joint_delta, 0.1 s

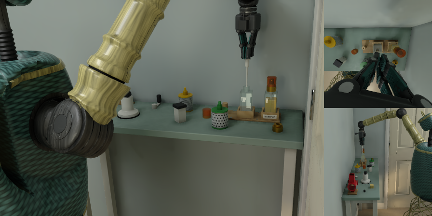R joints 148 13 6 80 -16 -70 4, 830 -315 262, 0 0 -100, 0 -100 0, 5. Torso joints 532. Camera -430 -871 544, 74 58 -34, 60 -80 -7

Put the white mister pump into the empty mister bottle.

R485501495526497542503495
